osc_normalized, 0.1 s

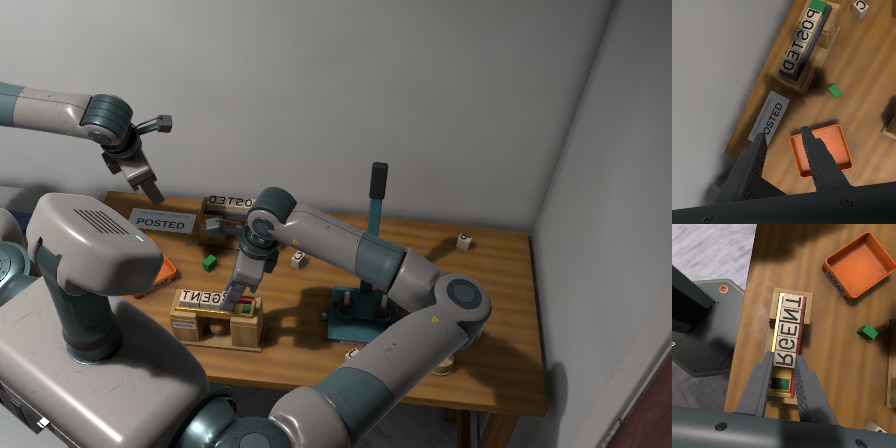R 396 101 128, -17 28 -95, 86 51 0, 27. L 462 363 208, 33 10 -94, -39 -89 -23, 46. Base. Camera -225 -532 1290, 57 37 -73, 59 -81 5

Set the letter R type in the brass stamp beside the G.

[0.002, -0.002, -0.017, 0.000, 0.000, 0.000, 0.68, 0.000, 0.000, 0.000, 0.000, 0.000, 0.000, 0.28, 0.000, 0.000, 0.000]
